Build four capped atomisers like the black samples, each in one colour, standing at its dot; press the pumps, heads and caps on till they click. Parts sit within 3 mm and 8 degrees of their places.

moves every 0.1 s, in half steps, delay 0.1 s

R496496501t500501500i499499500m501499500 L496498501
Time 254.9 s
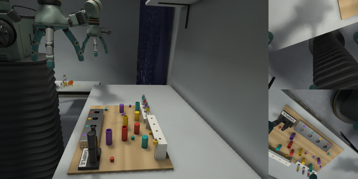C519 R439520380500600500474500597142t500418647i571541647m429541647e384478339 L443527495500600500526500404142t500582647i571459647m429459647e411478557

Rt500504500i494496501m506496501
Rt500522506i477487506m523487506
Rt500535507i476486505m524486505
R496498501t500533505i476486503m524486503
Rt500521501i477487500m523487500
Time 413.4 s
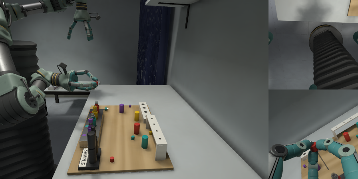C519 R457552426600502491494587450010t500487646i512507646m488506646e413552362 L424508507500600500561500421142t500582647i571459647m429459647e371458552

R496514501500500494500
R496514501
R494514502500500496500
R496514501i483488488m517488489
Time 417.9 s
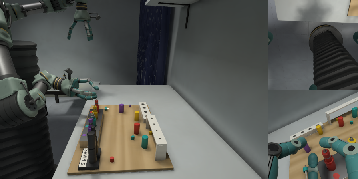C519 R457565430597523491477574437027t500478647i519510647m481510646e410556366 L424508507500600500561500421142t500582647i571459647m429459647e371458552

R536500531461478573500
R529508532463474572500
R524516529466470573500
R520522529470466572500
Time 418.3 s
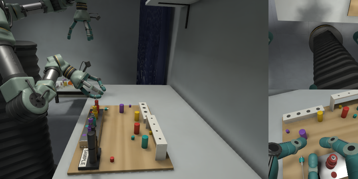C519 R463567435582556492461547421027t500478647i519510647m481510646e415556372 L424508507500600500561500421142t500582647i571459647m429459647e371458552

R515528528472464573500e522508562
R511534530476460571500e554478541
R509538529480458572500e585442515
R508540527482456571500e602418493
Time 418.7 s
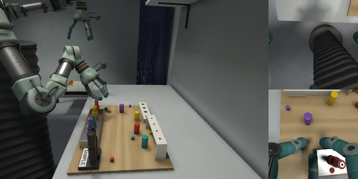C519 R465572439557582495464520409027t500478647i519510647m481510646e418558381 L424508507500600500561500421142t500582647i571459647m429459647e371458552

R505542524487456571500e599412490
R504542522490456570500e581424499
R504540522496456568500e556448513
R503532518500462556500
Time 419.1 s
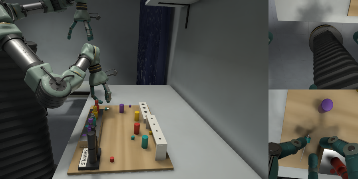C519 R466580443523597498483502401027t500478647i519510647m481510646e433546380 L424508507500600500561500421142t500582647i571459647m429459647e371458552

R502522516501472542500
R500514511503482525500
hold
hold
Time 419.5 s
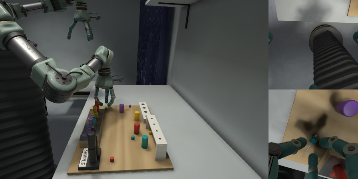C519 R466584445501600500498500400027t500478647i519510647m481510646e438542382 L424508507500600500561500421142t500582647i571459647m429459647e371458552

hold
R497496499500500500500
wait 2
R497502499498498501500
R499510498
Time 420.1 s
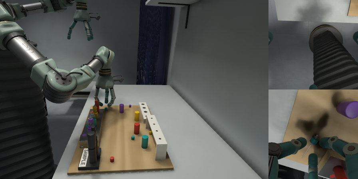C519 R466585445500600501499501400027t500478647i519510647m481510646e437542383 L424508507500600500561500421142t500582647i571459647m429459647e371458552

R499522496497496499500
R499532496
R497532497
R497528499
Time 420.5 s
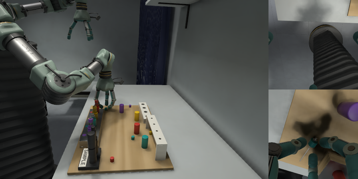C519 R466588445500600499500499400027t500478647i519510647m481510646e436544383 L424508507500600500561500421142t500582647i571459647m429459647e371458552

hold
hold
R498500501
hold
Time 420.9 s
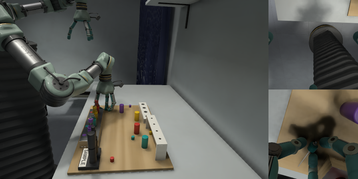C519 R466591445500600499501499400027t500478647i519510647m481510646e434546384 L424508507500600500561500421142t500582647i571459647m429459647e371458552

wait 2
Rt500505500i496498500m504498500
hold
Rt500505500i496498500
Rt500505500i495498500m504498500
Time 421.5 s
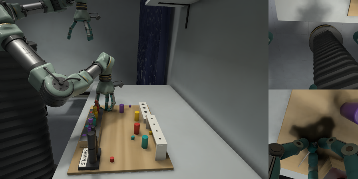C519 R466591445500600499501499400020t500482647i516509647m484509646e434547384 L424508507500600500561500421142t500582647i571459647m429459647e371458552

Rt500505500i496498500m504498500
Rt500501500i495497500m504498500
Rt500502499i498498499m501499499
Rt500508496i491494494m508495495
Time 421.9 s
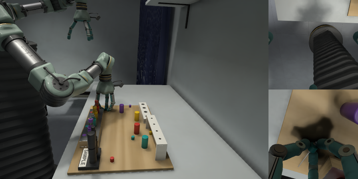C519 R466591445500600499501499400015t500484648i513508648m486508647e434546384 L424508507500600500561500421142t500582647i571459647m429459647e371458552

Rt500515492i484490489m515491490
Rt500518491i480488487m519489488
R499490498501498497500t500517491i482488488
R506476493502498495500
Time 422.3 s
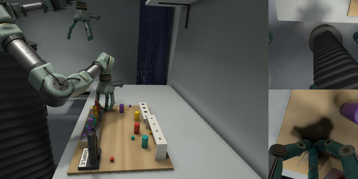C519 R466591445500600499501499400011t500487646i511508646m488507645e434547384 L424508507500600500561500421142t500582647i571459647m429459647e371458552

R524454480508494482500e498494477
R550434462515490466500i482487488e487496456
R563428452518486459500e476502447
R559436454517488459500e475504452
